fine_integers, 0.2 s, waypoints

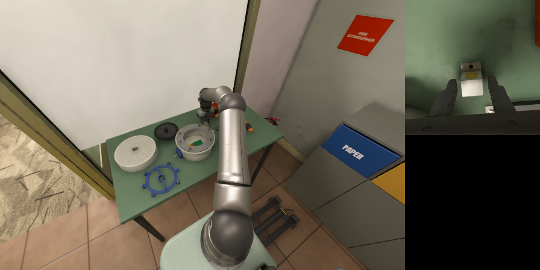R 650 -293 30, 0 0 -100, -1 -100 0, 44. Base. Camera 2 110 724, 59 -34 -73, -50 -86 0
65029,-29254,3009,31394,-93,-34,4409,0,0,0

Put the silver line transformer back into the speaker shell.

65005,-29237,2735,31396,-97,-19,4409,1,-9,0
